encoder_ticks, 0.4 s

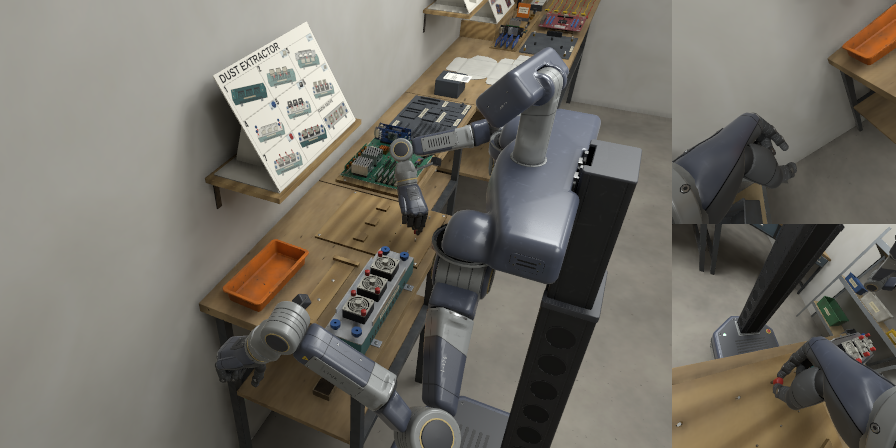R joints 71 80 -105 93 114 -89 -112, 329 -282 43, 0 0 -100, -67 74 0, 2, tips 15 34 124, 17 57 126, 6 44 64, -10 40 57, -21 40 52. L joints 93 59 -61 101 65 -84 -8, 418 464 154, -1 0 -100, -100 1 1, 11, tips 15 -29 125, 15 -65 126, 7 -44 74, -10 -40 66, -21 -39 60. Torso joints 552. Base. Camera -69 1030 1064, 36 -72 -59, -90 -45 -1
2855,2959,858,3110,3344,1033,777,2,15,34,124,17,57,126,6,44,64,-10,40,57,-21,40,52,3103,2719,1353,3198,2791,1093,1963,11,15,-29,125,15,-65,126,7,-44,74,-10,-40,66,-21,-39,60,552,0,0,2048

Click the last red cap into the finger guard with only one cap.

2799,2972,907,3248,3370,1152,1056,1,16,43,121,17,47,123,6,45,63,-10,42,56,-21,40,51,3102,2720,1354,3198,2792,1092,1963,10,16,-29,124,15,-65,126,7,-44,74,-10,-40,66,-21,-39,60,552,0,0,2048
